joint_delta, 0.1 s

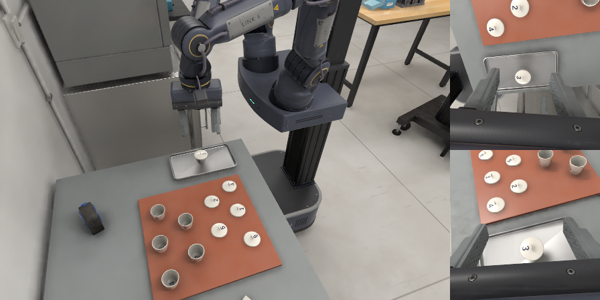R joints -43 58 -1 87 70 17 78, 441 297 126, 16 77 -61, 98 -20 0, 90. L joints 18 18 6 82 -22 76 -110, 463 389 218, 0 0 -100, 98 -21 0, 60. Torso joints 526. Camera 579 951 684, -22 -69 -69, -95 31 0

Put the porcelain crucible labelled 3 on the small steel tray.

done
